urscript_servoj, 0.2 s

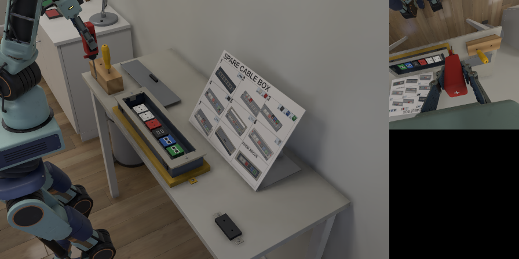R joints 55 26 120 132 -47 64 86, 308 213 305, 34 -2 -94, -4 100 -3, 41. Torso joints 386. Base. Camera -25 -1100 974, 39 67 -64, 87 -50 0
servoj([0.9675, 0.4619, 2.1003, 2.2987, -0.8221, 1.1102, 1.5025])
rq_move(179)
set_torso([0.386])
set_base([0.000, 0.000, 0.0000])

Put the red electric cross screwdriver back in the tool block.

servoj([0.8066, 0.3249, 1.9474, 2.2059, -0.7415, 1.0371, 1.4797])
rq_move(195)
